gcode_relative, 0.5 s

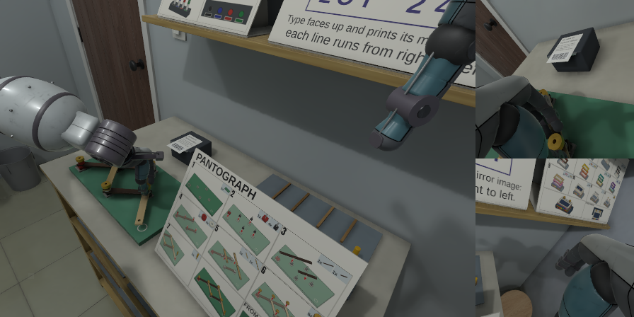R 590 -99 522, 0 -1 -100, 87 -50 0, 119, tips 21 -14 152, 30 130 154, 6 130 155. L 459 503 69, 0 0 -100, -45 -89 0, 28, tips 21 -34 153, 33 -82 155, 9 -82 155. Base. Camera 334 -136 609, 48 66 -58, 83 -56 6

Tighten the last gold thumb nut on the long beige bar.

T2 G91 G1 X0.0 Y0.0 Z0.0 A0.0 B0.0 C0.0 S3.9
T2 M100 (thumb) 0.0 -8.5 -0.8
T2 M100 (index) -0.8 6.7 0.6
T2 M100 (middle) -0.2 7.1 -1.6
